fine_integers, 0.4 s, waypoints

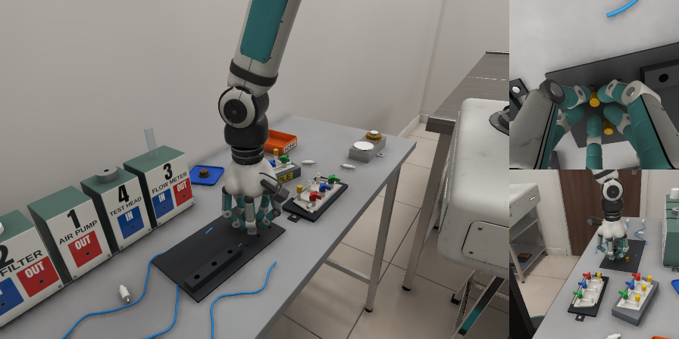R 479 63 36, 0 -1 -100, 98 18 0, 25, tips 0 -20 147, 19 -6 147, 12 16 146, -12 17 147, -20 -6 147. Camera 191 502 452, 47 -74 -49, -86 -51 -5
47855,6263,3623,20050,24144,-134,2496,0,-2044,14650,1946,-633,14653,1170,1615,14629,-1222,1715,14667,-1964,-640,14655

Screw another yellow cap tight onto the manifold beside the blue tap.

47855,6264,2423,20047,24135,-116,2431,0,-2090,14652,1959,-628,14650,1183,1620,14626,-1216,1697,14597,-1973,-653,14652
